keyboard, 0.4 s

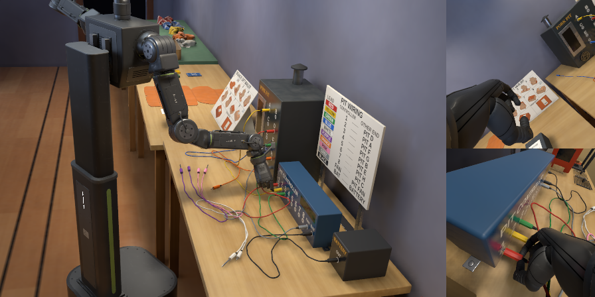R 245 956 1724, 29 89 34, 22 28 -93, 0, tips 12 32 89, 15 50 91, 5 38 53, -8 36 47, -18 35 43. L -312 640 2335, 33 94 7, -92 34 -21, 13, tips 14 -22 90, 14 -58 92, 5 -37 62, -8 -34 55, -18 -33 50. Base. Camera 994, 2 42 91, 100 -5 0

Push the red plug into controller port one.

R> d1 f1 k10 l2
